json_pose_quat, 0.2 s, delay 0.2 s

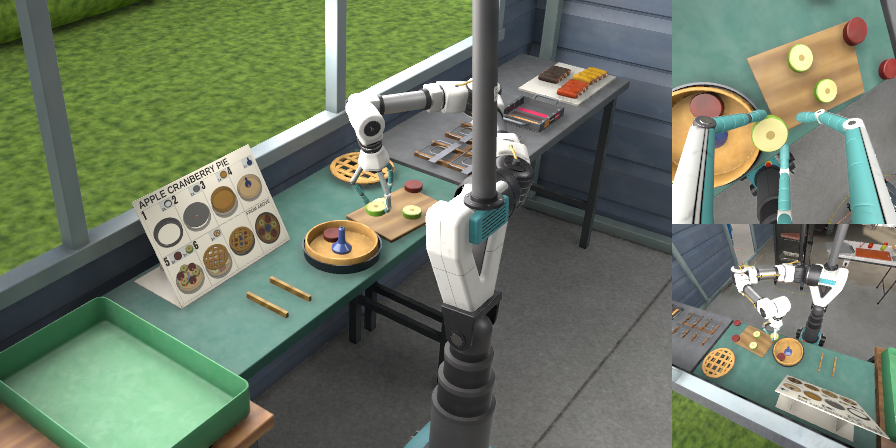R 460 -248 116, 1 -26 -96, -86 -49 13, 54, tips 0 -36 199, 24 14 198, -31 19 199. Base. Camera -766 1474 1355, 53 -66 -53, -78 -63 0
{"arm": {"position": [0.460, -0.248, 0.116], "rotation": [0.115, 0.861, -0.491, 0.068], "gripper": 0.054, "thumb": [0.000, -0.036, 0.199], "index": [0.024, 0.014, 0.198], "middle": [-0.031, 0.019, 0.199]}, "base": [0.000, 0.000, 0.000]}

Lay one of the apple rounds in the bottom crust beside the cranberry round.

{"arm": {"position": [0.495, -0.201, 0.083], "rotation": [0.113, 0.859, -0.494, 0.068], "gripper": 0.039, "thumb": [0.000, -0.030, 0.198], "index": [0.025, 0.015, 0.198], "middle": [-0.025, 0.011, 0.197]}}
